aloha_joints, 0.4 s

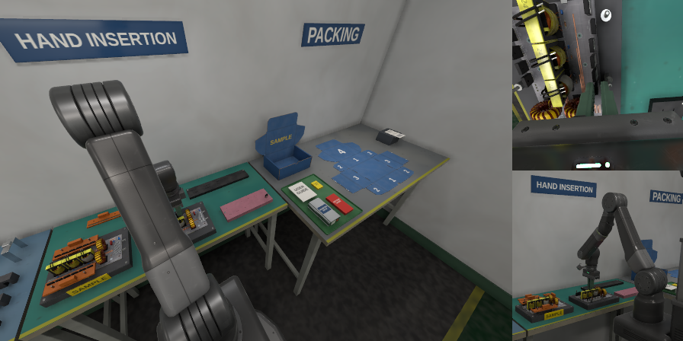R joints -5 42 95 0 43 -85, 523 -27 61, 0 0 -100, 100 -1 0, 9. Torso joints 447. Base. Camera -95 -45 701, 67 -41 -62, -52 -85 0
[-0.084, 0.727, 1.663, -0.002, 0.751, -1.476, 0.09, 0.447, 0.000, 0.000, 0.000]

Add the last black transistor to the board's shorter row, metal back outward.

[-0.060, 0.635, 1.644, -0.002, 0.860, -1.500, 0.09, 0.447, 0.000, 0.000, 0.000]
